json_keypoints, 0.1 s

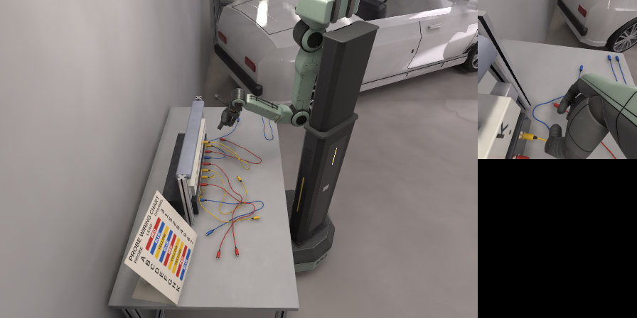R 334 313 973, 14 50 -85, 59 -74 -34, 12, tips 22 34 129, 23 78 131, 8 52 89, -14 48 79. Base. Camera -769 1047 1977, 58 -45 -68, -62 -78 -1
{"arm": {"points": [317.1, 252.8, 1074.8, 324.5, 325.1, 978.0, 343.3, 301.5, 967.1], "thumb": [22.2, 34.2, 128.9], "index": [23.1, 78.5, 130.8], "middle": [8.4, 52.1, 88.9], "ring": [-13.5, 48.4, 79.3]}, "base": [0.0, 0.0, 0.000]}

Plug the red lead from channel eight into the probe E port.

{"arm": {"points": [308.8, 231.3, 1040.8, 337.7, 289.8, 938.8, 354.3, 263.0, 933.2], "thumb": [22.3, 33.6, 129.1], "index": [23.6, 78.9, 131.1], "middle": [8.4, 52.2, 89.0], "ring": [-13.5, 48.3, 79.3]}, "base": [0.1, 0.0, 0.000]}
